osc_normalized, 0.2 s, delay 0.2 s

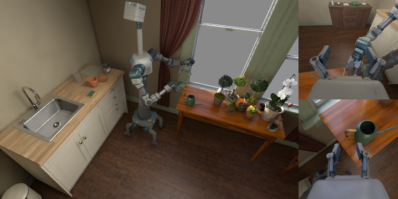R 459 95 200, 41 58 -70, 81 -59 -1, 48. L 469 65 450, -15 -94 -32, -99 15 1, 96. Base. Camera 685 -1473 1515, -28 67 -69, 93 37 -1

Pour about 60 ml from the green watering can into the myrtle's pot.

[0.054, 0.082, -0.136, -0.010, 0.005, 0.015, 0.06, 0.000, 0.000, 0.000, 0.000, 0.000, 0.000, -1.00, 0.000, 0.000, 0.000]
